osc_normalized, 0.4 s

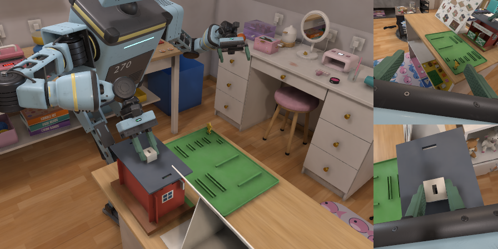R 540 -347 949, 63 -16 -76, -27 -96 -2, 34. L 443 320 1022, 65 -69 -31, -75 -66 -9, 110. Base. Camera 1041 -848 1551, -48 66 -57, 79 61 4

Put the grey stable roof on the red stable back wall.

[0.002, -0.017, -0.057, 0.000, 0.000, 0.000, 1.00, 0.000, 0.000, 0.000, 0.000, 0.000, 0.000, -1.00, 0.000, 0.000, 0.000]
